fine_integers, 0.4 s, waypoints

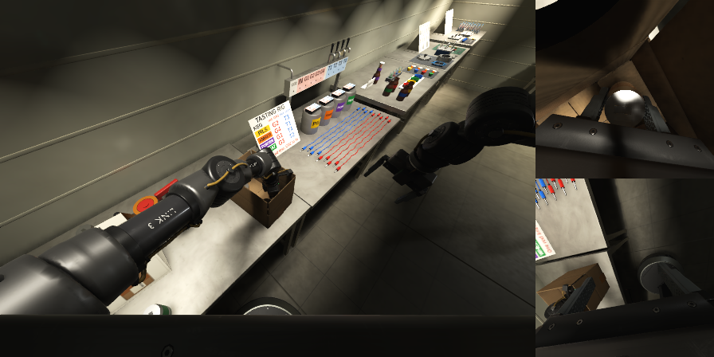R 475 -370 332, 18 16 -97, -71 -66 -24, 110. L 613 -46 72, 2 -24 -97, -100 -9 0, 57. Base. Head 0 50. Camera 128 -1 785, 64 0 -77, 0 -100 0
47540,-36953,33206,-26713,11695,-1408,10951,61263,-4609,7175,21832,-20047,2680,5744,0,0,0,14,8727

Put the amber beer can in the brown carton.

47484,-36868,33253,-26714,11694,-1414,10911,61265,-4641,6800,21849,-20049,2702,6799,-8,0,1,-7,8728
